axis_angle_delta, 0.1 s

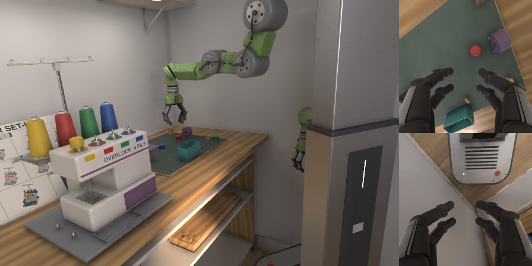R 230 -118 687, 0 0 -100, 0 100 0, 40, tips 18 -28 146, 18 28 147, -18 28 147, -18 -28 147. L 568 431 927, 0 2 -100, 11 -99 -2, 46, tips 18 31 146, 18 -31 147, -18 -31 146, -18 31 147. Base. Camera -742 719 1236, 92 -29 -27, -32 -94 -7

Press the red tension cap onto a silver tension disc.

right position: 0.0 0.0 0.0; gripper: 4.0; index: 0.0 0.0 0.0; middle: 0.0 0.0 0.0; ring: 0.0 0.0 0.0
left position: 2.8 -2.0 -2.5; rotation: -0.08 -0.01 1.00 9.0; gripper: 4.6; thumb: 0.0 -0.1 0.1; index: 0.0 0.0 0.0; middle: 0.0 0.0 0.0; ring: 0.0 0.0 0.0
base: 0.0 0.0 0.0
